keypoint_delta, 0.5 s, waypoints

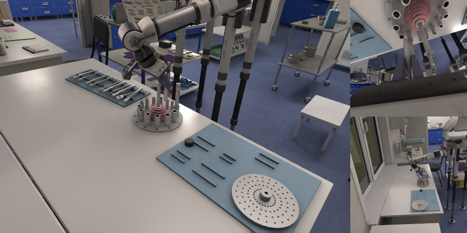R -9 353 776, 47 80 37, -63 1 78, 15. Base. Camera 529, 4 53 85, 100 -7 0

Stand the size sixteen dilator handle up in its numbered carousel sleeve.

R535527500490493530506493504 B500500500
